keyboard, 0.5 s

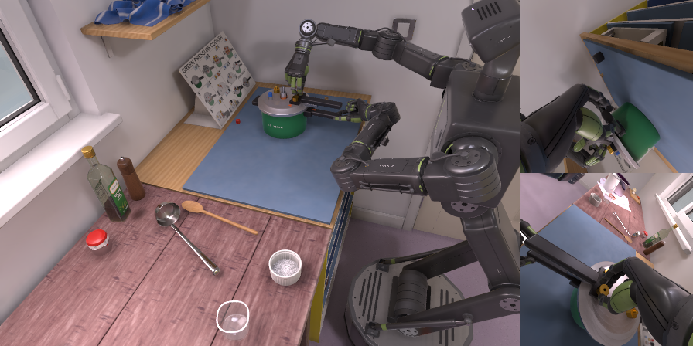R 108 692 1241, 0 100 1, -48 1 -88, 16, tips 14 31 123, 24 62 125, 6 63 124, -10 41 64, -21 39 57. L 248 763 1142, -89 30 34, -42 -27 -87, 23, tips 15 -27 124, 24 -63 125, 6 -67 125, -10 -43 56, -22 -42 51. Base. Camera 877, -5 67 74, 100 7 0

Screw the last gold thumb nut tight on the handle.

R> w1 e47 x16 index -1 -2 -1 middle 0 -2 -1 ring -1 0 -5 little 0 0 -4 L> x15
